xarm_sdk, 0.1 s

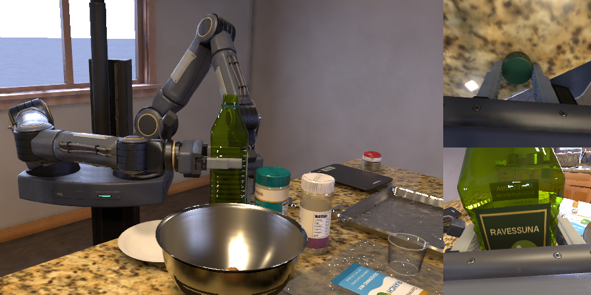R 497 451 192, -3 100 0, 100 3 0, 80. L 306 469 21, 0 0 -100, 16 -99 0, 38. Camera 1427 439 458, -97 -2 -25, -3 100 3
right.set_servo_cartesian([497.4, 451.4, 191.8, -126.7, -89.7, 38.7])
right.set_gripper_position(622)
left.set_servo_cartesian([306.3, 469.1, 21.1, -179.8, 0.0, 9.3])
left.set_gripper_position(292)

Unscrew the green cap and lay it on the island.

right.set_servo_cartesian([497.5, 451.4, 192.6, -117.7, -89.7, 29.7])
right.set_gripper_position(545)
left.set_servo_cartesian([306.2, 468.3, 20.1, -179.9, 0.0, 9.3])
left.set_gripper_position(508)
